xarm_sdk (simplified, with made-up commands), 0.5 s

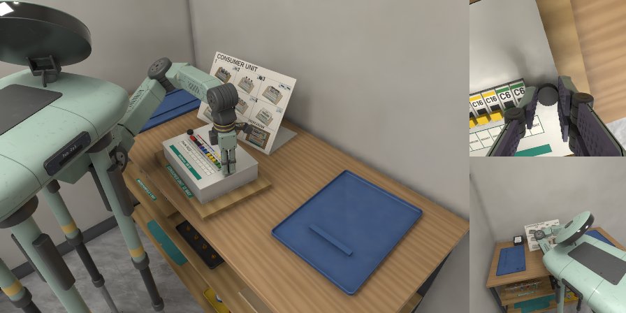R 369 -360 123, 0 0 -100, -80 -60 0, 23. Base. Camera -383 -712 829, 71 31 -63, 37 -93 -4
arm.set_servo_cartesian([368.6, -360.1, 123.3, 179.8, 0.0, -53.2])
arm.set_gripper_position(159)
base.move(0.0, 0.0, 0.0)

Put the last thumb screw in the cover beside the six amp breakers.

arm.set_servo_cartesian([368.4, -359.8, 121.2, 179.8, 0.0, -74.2])
arm.set_gripper_position(118)
base.move(0.0, -0.1, 0.0)
